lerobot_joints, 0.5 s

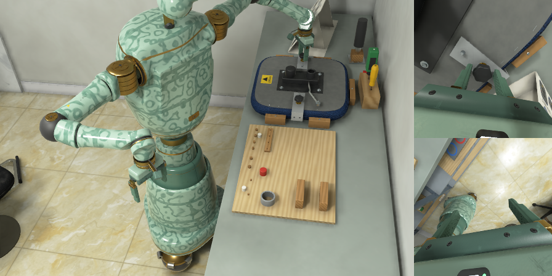R joints 94 87 -91 123 121 -105 69, 358 -407 202, -1 0 -100, 0 -100 0, 110. L joints 83 107 -110 72 125 -70 -141, 177 733 93, 1 1 -100, -86 51 0, 48. Torso joints 333. Base. Camera 1296 -1010 1367, -55 51 -66, 72 69 -6
{"right_j1.pos": 93.7, "right_j2.pos": 87.1, "right_j3.pos": -90.9, "right_j4.pos": 122.8, "right_j5.pos": 120.9, "right_j6.pos": -105.0, "right_j7.pos": 68.7, "right_grip.pos": 100, "left_j1.pos": 82.9, "left_j2.pos": 107.0, "left_j3.pos": -109.8, "left_j4.pos": 72.4, "left_j5.pos": 124.8, "left_j6.pos": -69.7, "left_j7.pos": -141.0, "left_grip.pos": 43, "t1.pos": 333.2, "forward.pos": 0.0, "left.pos": 0.0, "turn_left.pos": 0.0}

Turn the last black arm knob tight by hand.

{"right_j1.pos": 93.7, "right_j2.pos": 87.1, "right_j3.pos": -90.9, "right_j4.pos": 122.8, "right_j5.pos": 120.9, "right_j6.pos": -105.0, "right_j7.pos": 68.7, "right_grip.pos": 100, "left_j1.pos": 73.0, "left_j2.pos": 105.9, "left_j3.pos": -104.5, "left_j4.pos": 72.1, "left_j5.pos": 128.3, "left_j6.pos": -66.6, "left_j7.pos": -77.4, "left_grip.pos": 43, "t1.pos": 333.0, "forward.pos": 0.0, "left.pos": 0.0, "turn_left.pos": 0.0}
